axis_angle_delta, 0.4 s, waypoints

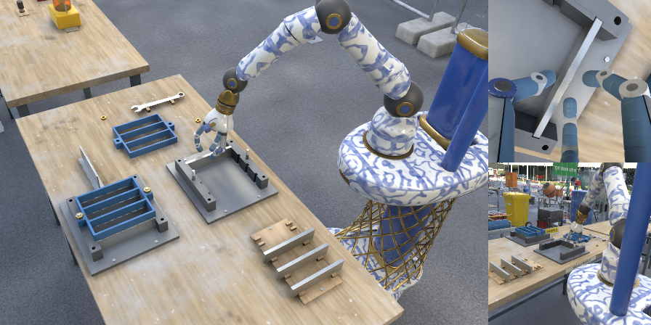R 594 -194 65, 34 6 -94, 21 -98 1, 36, tips 0 -27 146, 22 13 146, -22 13 146. Base. Camera 935 849 1031, -30 -67 -68, -93 36 5

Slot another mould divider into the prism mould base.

position: -2.1 7.6 4.4; rotation: 0.51 0.86 0.09 0.5; gripper: 3.7; thumb: 0.0 0.0 0.0; index: 0.1 0.0 0.0; middle: 0.0 0.0 0.0
base: 0.0 0.0 0.0
